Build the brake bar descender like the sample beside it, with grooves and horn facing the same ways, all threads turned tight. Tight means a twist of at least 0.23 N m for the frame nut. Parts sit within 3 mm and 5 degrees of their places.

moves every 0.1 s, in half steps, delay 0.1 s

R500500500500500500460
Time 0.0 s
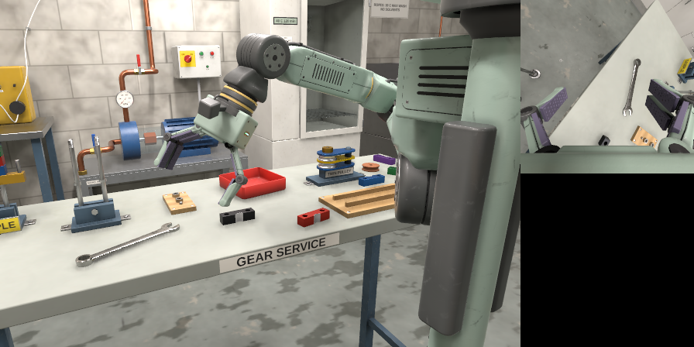C517 R466549397449584480419462545120e573524450

R509498508501504498460
R525496520503508495460
R550494540505514489460
R573494561508522484460
R586490574510528480460
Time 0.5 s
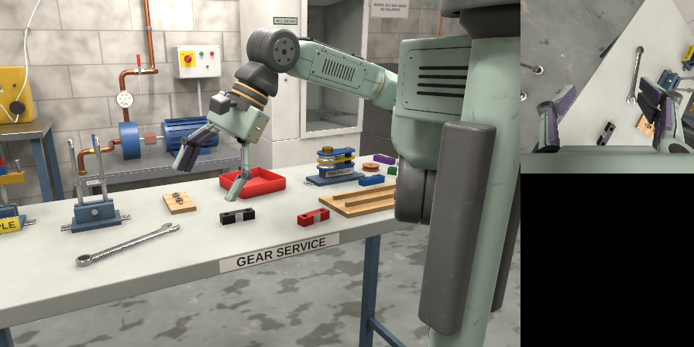C517 R475548405454588488422466552089e582522447

R597488583514534478460e585466456
R602488583515534479466e588466448
R606488588517536480500
R607490586518536483500
R607490586517536484500
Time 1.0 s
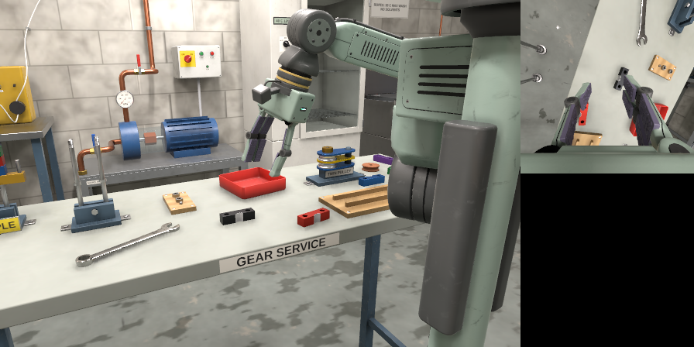C517 R502545427469594513436470571046e605516434

R608492585516536486500
R609492583513536489500e569502432
R609496578513536494500e570498421
R611498575512536496500e571490407
R615502573508534498500e564502410
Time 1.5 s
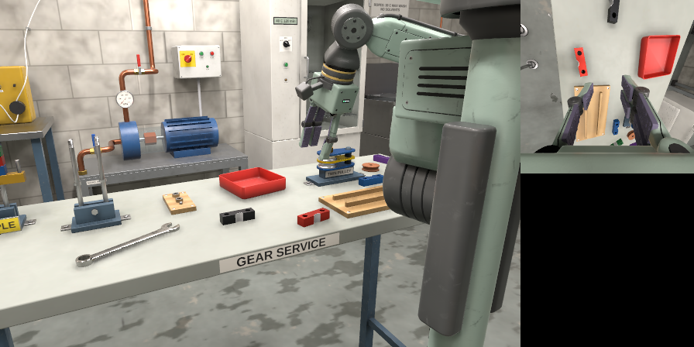C517 R529543447483594530457466583046e621517419

R615506568504534500500e552522426
R615508565502534504500e543534437
R617512565500534504500e534534444
R622514561499532506500e531540446
R618518556495530509500e524534454
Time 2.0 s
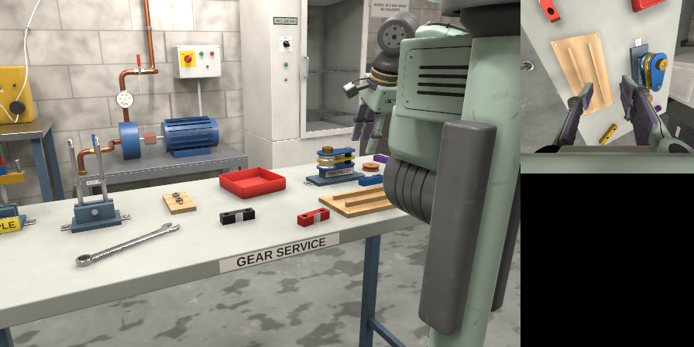C517 R563546466490593535488464592046e636526397

R618520553492532509500
R620522552489534510500
R621522551489532510500e509522482
R621522551489532510500e506514487
R621526551488532512500e501510498
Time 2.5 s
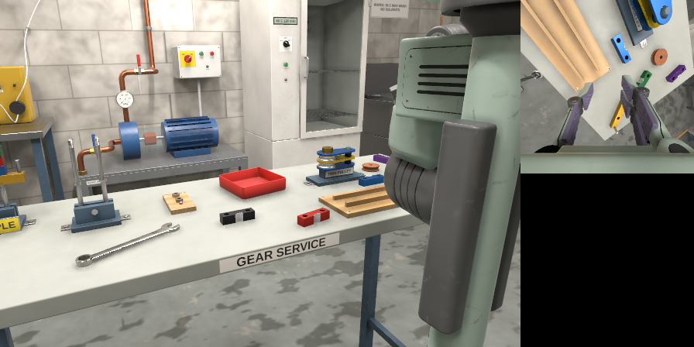C517 R595551480490595529519473594046e639532390

R616532548488532516500e500516504
R609538543485530521500e496518514
R596544535483528525500e493518524
R575542527483522525500
R552532518487516520500
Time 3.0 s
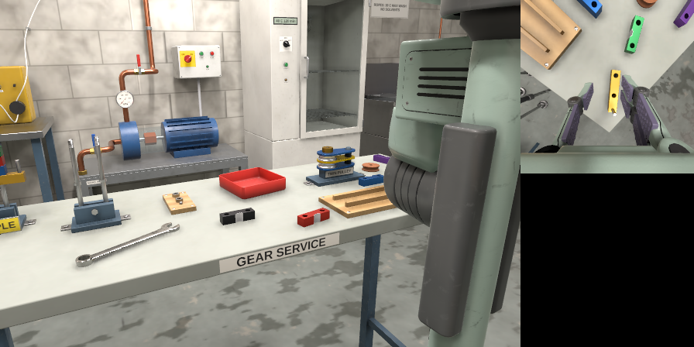C517 R621560489478596519545492589046e639536393

R527520509493508512500
R511510505498504503500
R501502503
hold
R499500502500500500500
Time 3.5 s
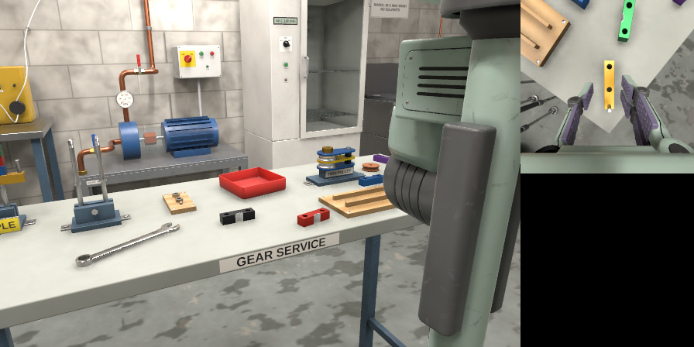C517 R626564491472595516550500587046e637538397

hold
hold
R499502502500500500490
R490516508
R482534515
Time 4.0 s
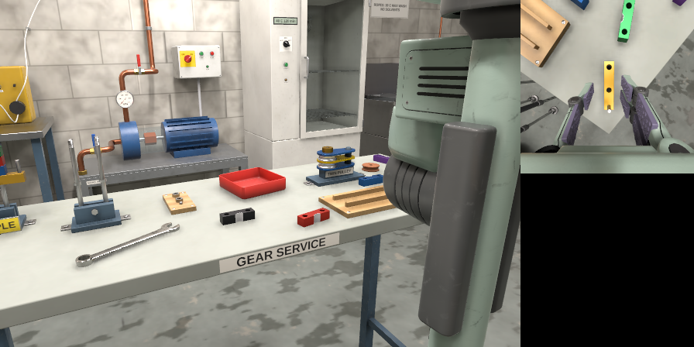C517 R625565492472595516550500587039e637539397

R481546516500498500500
R485548512e498522503
R493546507e500518496
R499540502
R500522500
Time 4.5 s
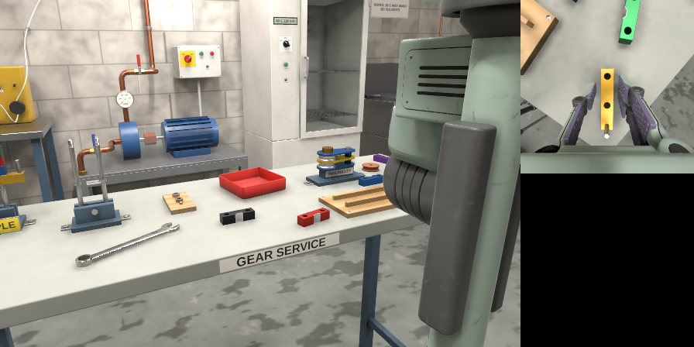C517 R622577494472595516549500587036e637544398

hold
R501500498
R501500498500500500464
hold
hold
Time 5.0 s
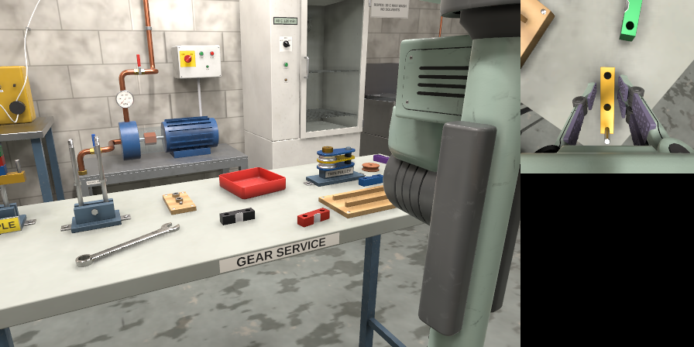C517 R622578494472595516549500587030e637545398

hold
hold
hold
hold
hold
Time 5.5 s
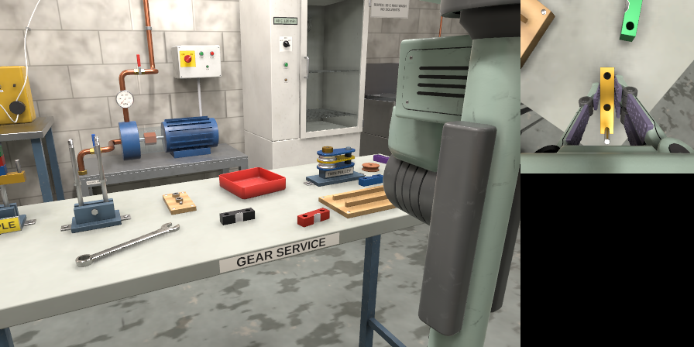C517 R622578494472595516549500587021e637545398

hold
hold
R499478502
R493456500501500498500
R469442500505498496500
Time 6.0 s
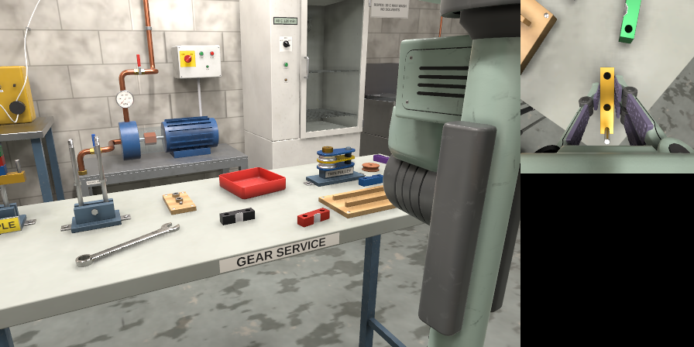C517 R622575494472595516549500587021e637544398

R442438502510494492500
R418448504515492488500e502478501
R401458505517490484500e499480502
R395464504517490484500e496478510
R394464505517490484500e491476518
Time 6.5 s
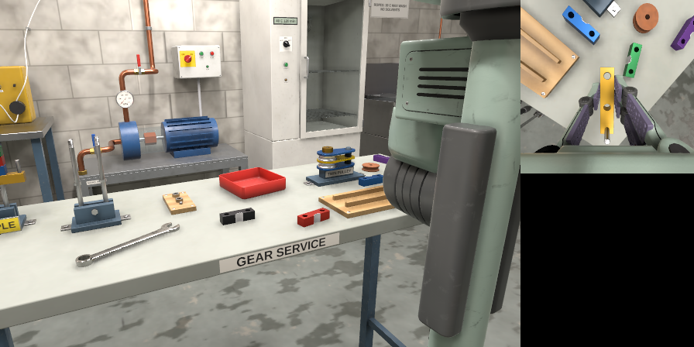C517 R603562495481595526543484589021e637538399

R396466505517490484500e487472525
R396470502516490486500e482472533
R393464503516488486500e478462536
R395468499513488487500e472462542
R394470496509490489500e467464546
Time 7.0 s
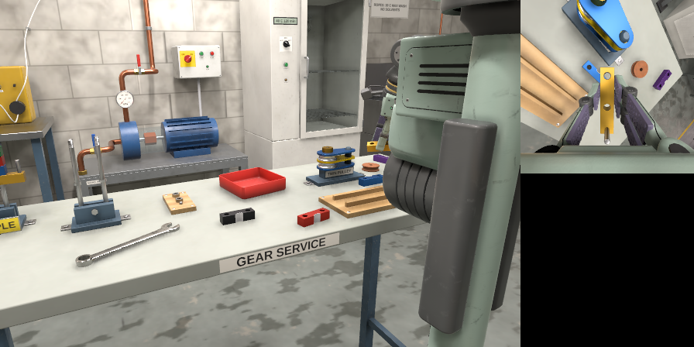C517 R571552496492592539529465589021e631528408

R393468495510490492500e464464548
R393472491509488494500e458464549
R394474489506488494500e457466547
R392474488505488496500e448466550
R392476485504488498500e446472549
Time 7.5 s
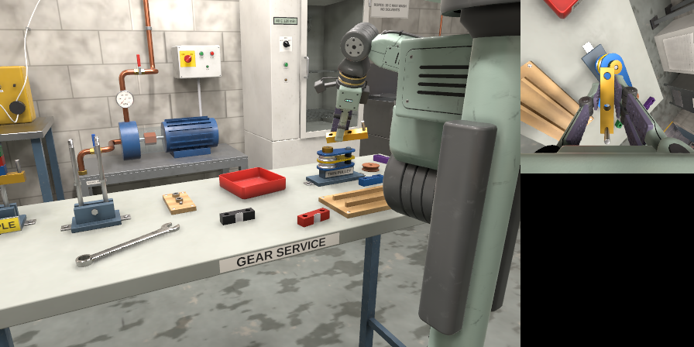C517 R542544494494589544517457589021e619518422

R391476483502486501500e443474547
R392476481501486503500e442476544
R393478479500486504500e439478542
R390478477499486506500e437482541
R394480478497486505500e434484539
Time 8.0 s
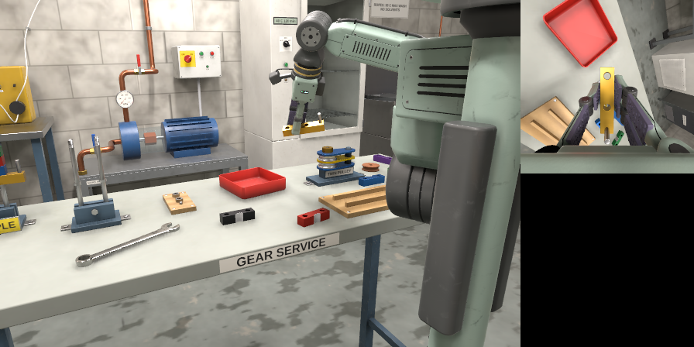C517 R513538488487589543507457590021e602511434

R392480477497486505500e429482536
R392482474495486504500e423484535
R392482469493484503500e420486531
R395484469493484503500e421486526
R393484468491484504500e414488525
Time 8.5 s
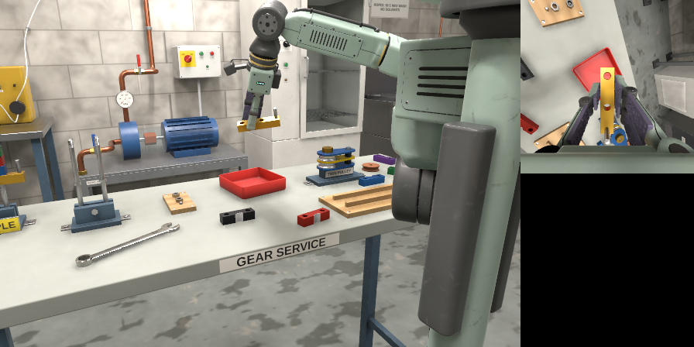C517 R484534481478591536495463593021e581507443

R394484466489486503500e410490520
R399484466487486502500e409492515
R398484464487484502500e407496511
R397486461485482502500e404498507
R398488459483482501500e401500501
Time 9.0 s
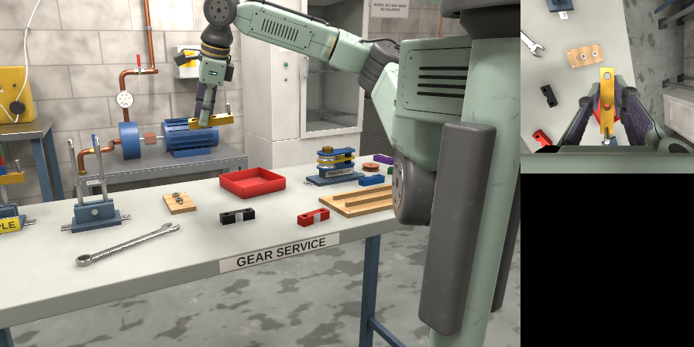C517 R458530473474594522484473595021e560505447

R399488457481484500500e395502495
R398488456480484502500e395504488
R401488456480482502500e398504480
R402488457479482504500e395506473
R412490460482484503500e400506467
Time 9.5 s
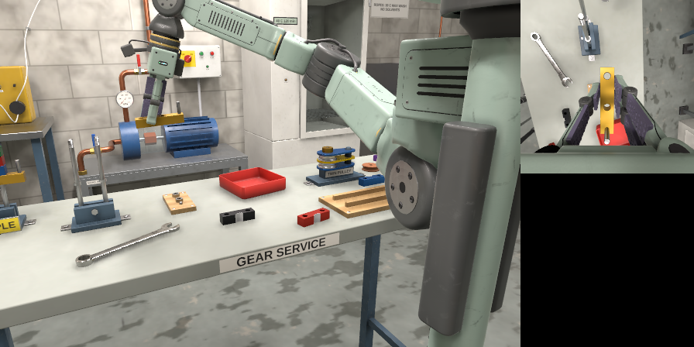C517 R428526460471596497467493594021e526506443

R428492468486488503500e419504467
R452494478492492502500e446500474
R477496491496496502500
R492498498
hold
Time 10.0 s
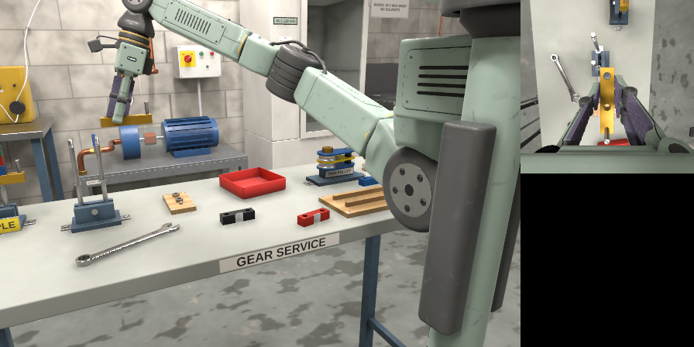C517 R417525455470595487460500592021e513506437

hold
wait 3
R488498488
R475498475
R462500463
R457500460
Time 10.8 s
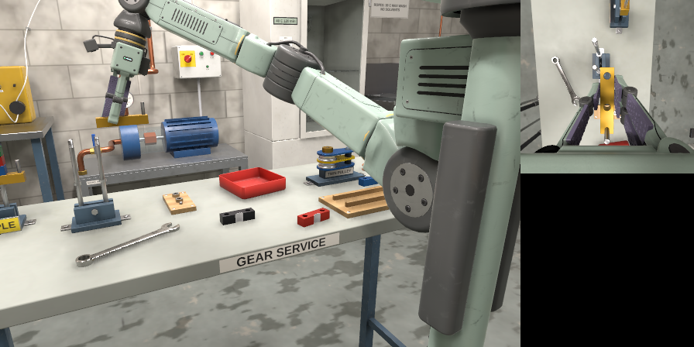C517 R413525451470595487460500592021e508506435

R456498457
R458500458
R468508469
R483516482
R494514494
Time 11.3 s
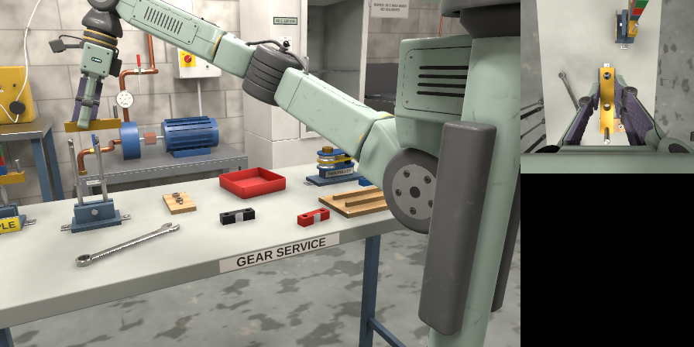C517 R403526441470595488460500592021e501507430

R498504499
hold
hold
hold
R500506500e503496502
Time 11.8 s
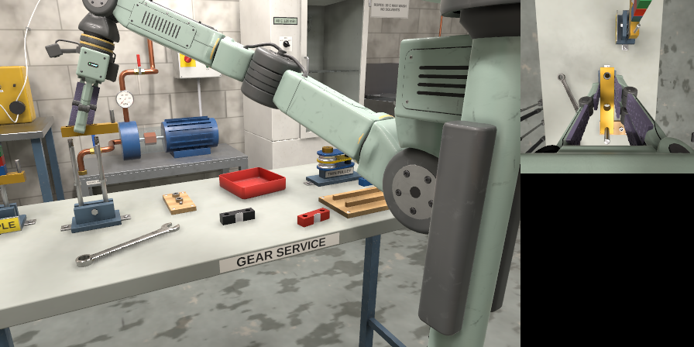C517 R402528441470595487460500592021e501507430

R500512500
R500514500
R500512500
hold
hold
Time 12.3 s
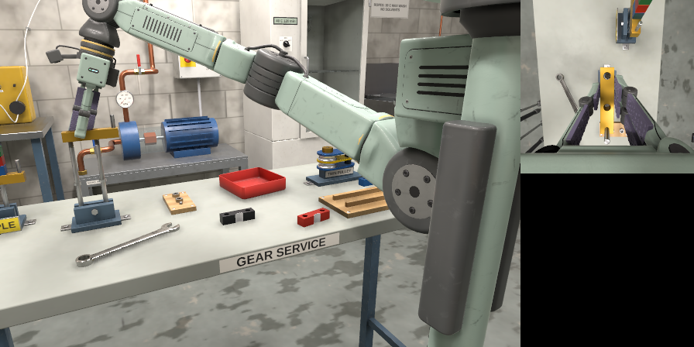C517 R402531441470595487460500592021e502508431

hold
R500516500
R500532500
R500548500
R500554500
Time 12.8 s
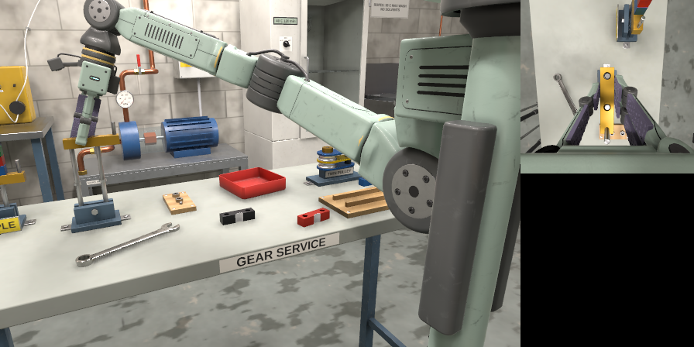C517 R402537441470595487460500592021e503512434

R502558501e514526520
R500558500e513526517
R500550500e511524513
R500542500
R502530501
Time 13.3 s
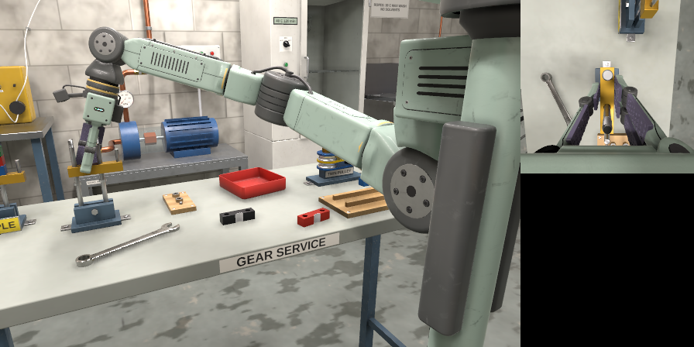C517 R402551441470595487460500592021e507519438

R502520501
R500508500
hold
hold
R500508500498500499516
hold
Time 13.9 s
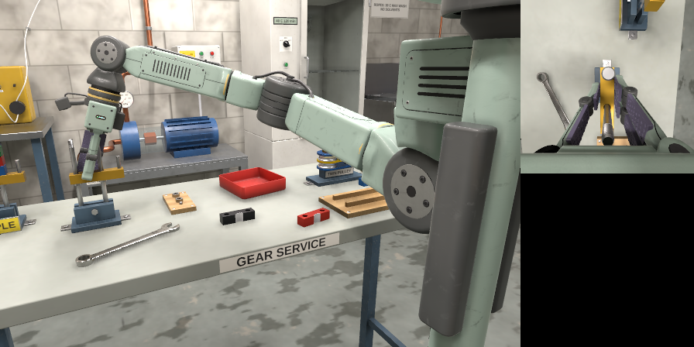C517 R402553441470595487460500592022e507520438

hold
hold
hold
hold
hold
hold
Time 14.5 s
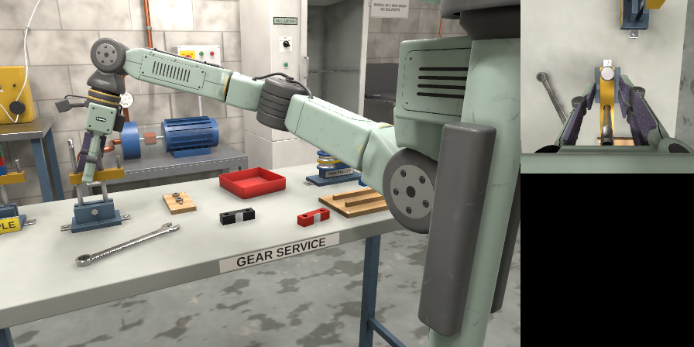C517 R402554441470595487460500592037e507521439

R500480500
R500456500
R500430500
R501410498502500501509e482452475
R504404500503496502500e484444472
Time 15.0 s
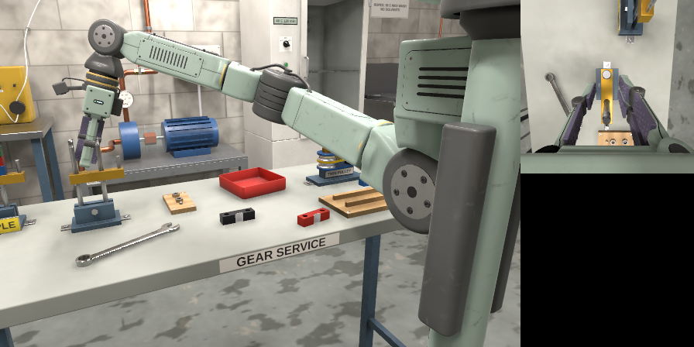C517 R402540441470595487460500592038e504514435

R517412506509490501500e497448477
R554444519522474502500e549466516
R592482533537456504500e602486555
R614504544546446505500e634496565
R617510543548442501500e632500552
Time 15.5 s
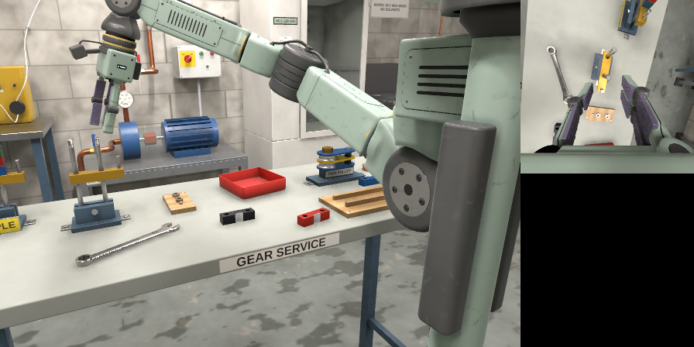C517 R420528447468595503436477573046e522506441

R619512542550440495500e629502539
R621512543548440490500e626506528
R626514544546440486500e625506518
R627514545545438480500e626508509
R624512543541440476500e615512500
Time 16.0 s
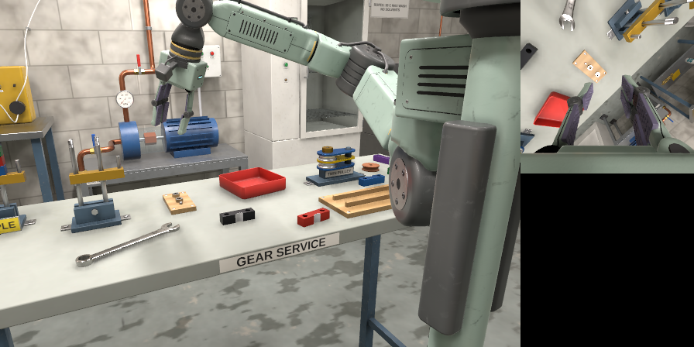C517 R452531459468591527408464514046e556507448

R624512543538440472500e612518493
R624514543533442469500e607518486
R627514542528442466500e604518479
R627514542524442461500e596516474
R624516543521442459500e588520472
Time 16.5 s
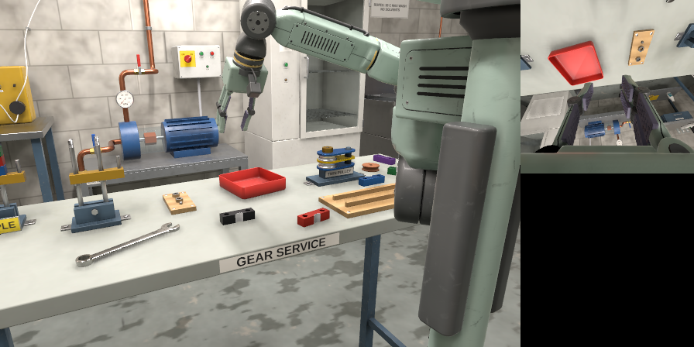C517 R486534470476589539411495455046e585512444

R625522541515442456500e580520469
R621528539512444453500e571518468
R619532540506444452500e562512468
R614534539501446452500e555492461
R609538536497450451500e548474456
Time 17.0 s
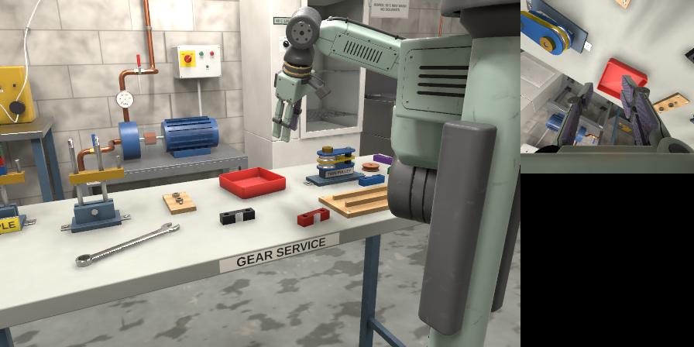C517 R518541481493592539452531418046e604515434

R608542533494452449500e535480465
R601544531488454451500e521494480
R598548532483454452500e515500488
R602548532478454451500e511498490
R599546530477456453500e507498493
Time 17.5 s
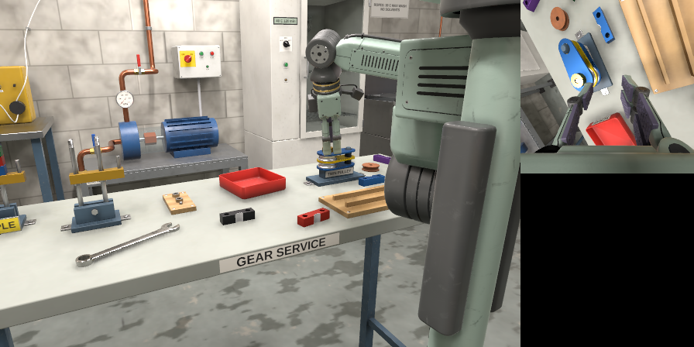C517 R546553489520594529507528404046e611513428

R596546531476458455500e502498497
R587542527476462459500e501498498
R566532522479470469500e501496498
R543522514486480480500
R521510508492490490500
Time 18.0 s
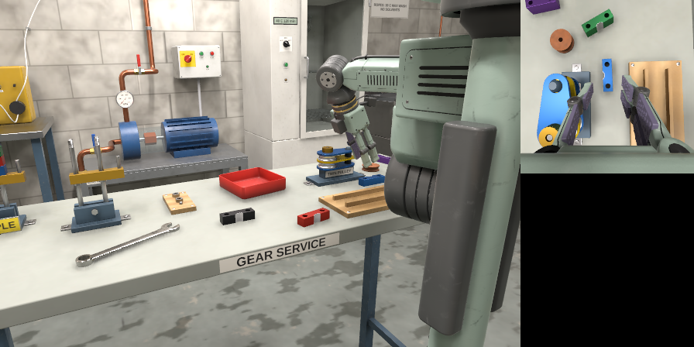C517 R566563495541589521540503408046e612513427

R505504503498496496500
R498500499
R498500499
hold
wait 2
R507516504500500500489
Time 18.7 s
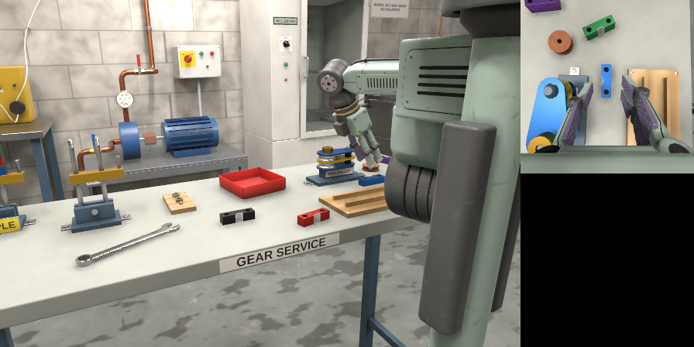C517 R567564496543588520543500410046e612513427

R515534509
R516546512
R512548507
R505544503
R502536501e504514500
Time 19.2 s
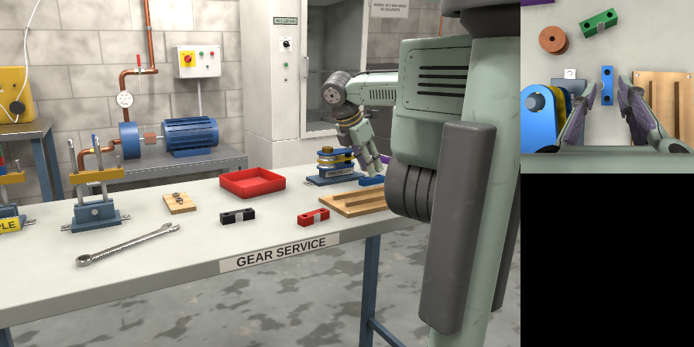C517 R570574498543588520543500409035e613519428

R500520500e499504502
R500506500
hold
R500500500500500500464
hold
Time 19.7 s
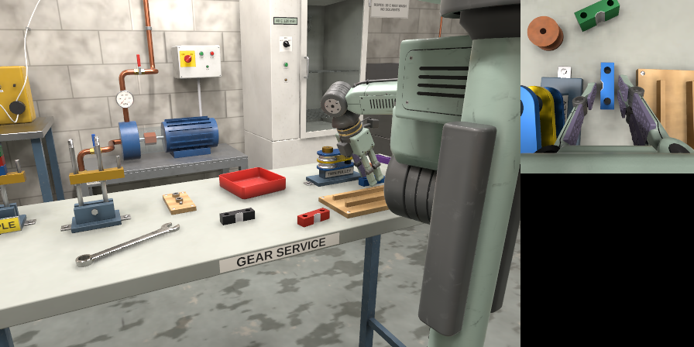C517 R570577498543588520543500409035e613520428

hold
hold
hold
hold
hold
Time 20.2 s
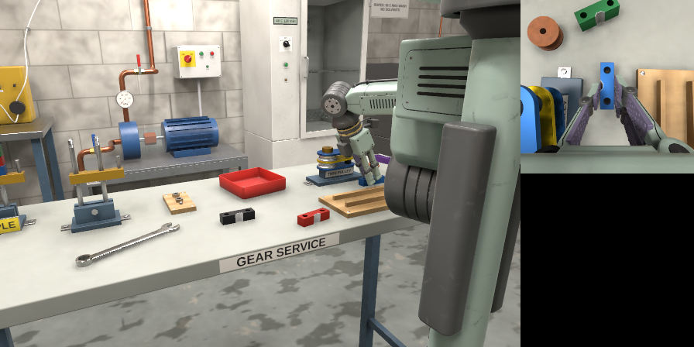C517 R570577498543588520543500409021e613520428

hold
hold
hold
R498480499
R495458497501502503500
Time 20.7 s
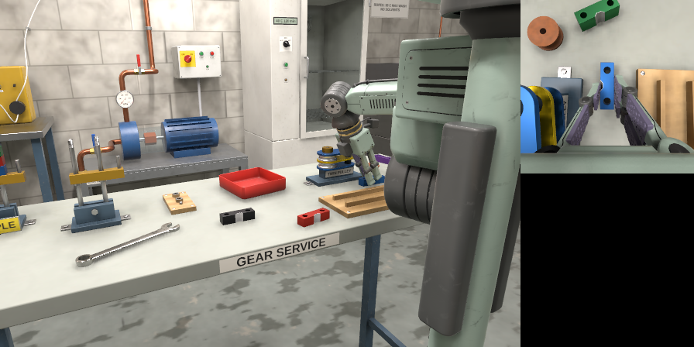C517 R570576498543588520543500410021e613519428

R476440485507512511500
R452436471516526519500e498472492
R424444456523538531500e499452483
R402452442526550542500e499462486
R396458436524554545500e499486495
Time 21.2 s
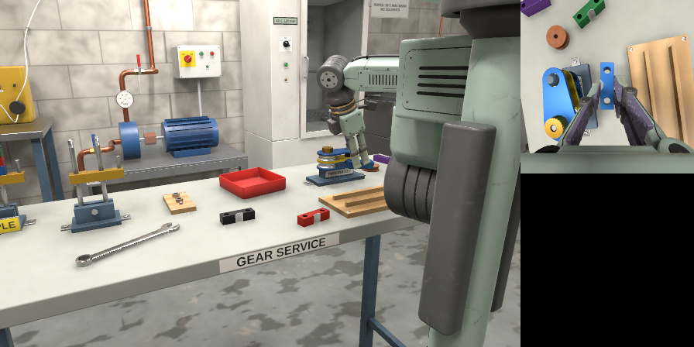C517 R554561489528592526514522404021e613511425

R397460439520556547500e496498502
R393460437519558549500e492494505
R393460437515556549500e487494511
R388458438509558550500e478502521
R386458442504560551500e465502530
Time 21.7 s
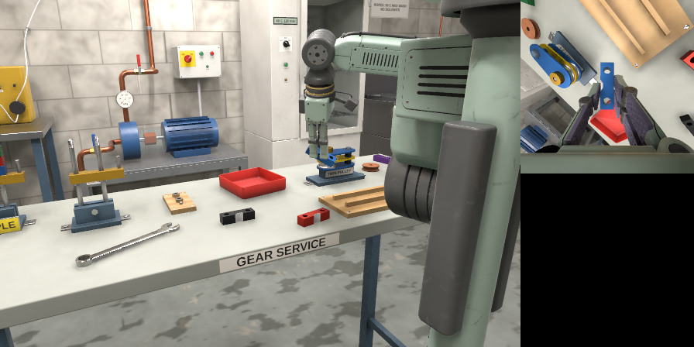C517 R526550472502594533453530417021e610509427

R385460446499560548500e454490533
R385460451493560545500e445478532
R379462452489560545500e433474534
R381464458484560542500e425484539
R379464461479560539500e409504550
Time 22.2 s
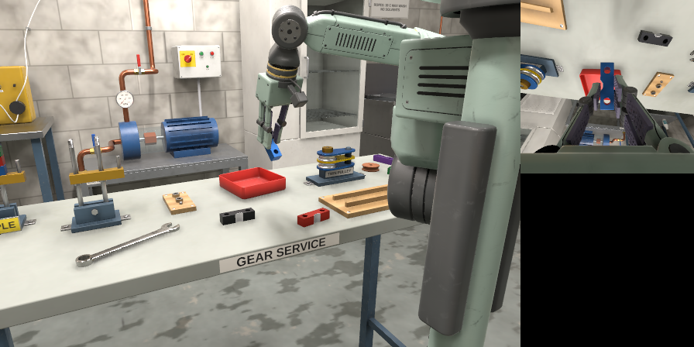C517 R495539459482593531410497457021e593504436

R378464465475560537500e401506547
R376466469471560532500e392502539
R377468472469560528500e389506533
R375470475464560525500
R375470478463560522500
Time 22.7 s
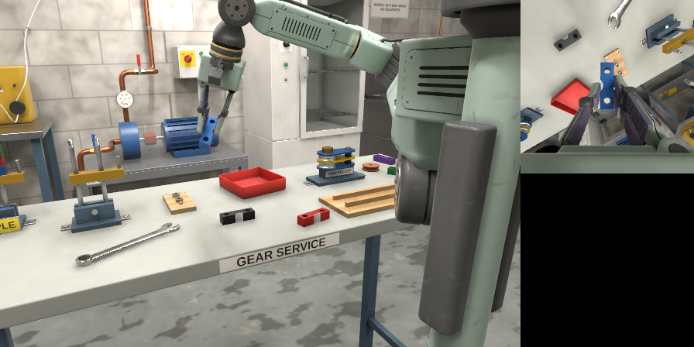C517 R464531451471594520406469511021e570505445

R375468478462560519500e385502505
R374468477461560518500e381510500
R380476481460556515500e391506490
R386482484459552513500e401502482
R398492487462542509500e414506480
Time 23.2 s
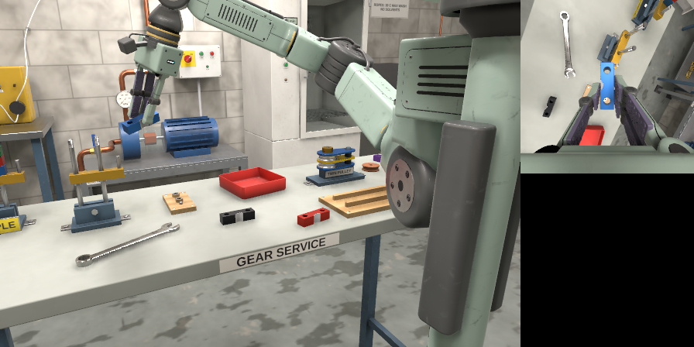C517 R429523444463593500435474572021e533505444

R406500489464536509500
R413508493466532505500
R419512495465528504500
R443518498475518503500
R468522502487510502500
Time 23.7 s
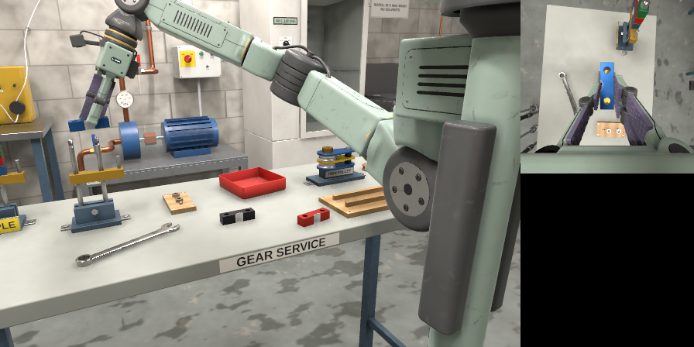C517 R406525442458589482458498591021e513509439

R486514503495506501500
R496506502
hold
hold
hold
